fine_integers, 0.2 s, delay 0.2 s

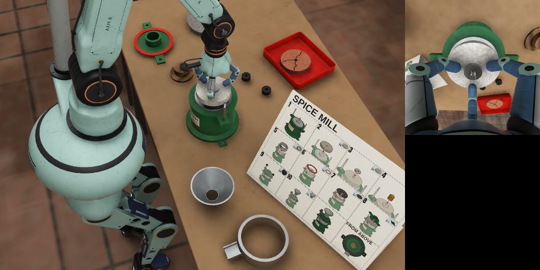R 297 -3 162, -2 -2 -100, 51 86 -3, 52, tips 0 -31 132, 30 17 133, -31 17 133. Base. Camera -63 -894 1275, 20 54 -82, 94 -34 0
29731,-271,16162,-8226,-30210,403,5182,0,-3136,13210,3045,1749,13297,-3063,1745,13293,0,0,0

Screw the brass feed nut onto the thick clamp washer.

29728,-272,19838,-8218,-30207,416,4688,0,-3139,13209,2787,1594,13289,-2754,1596,13285,-14,7,0
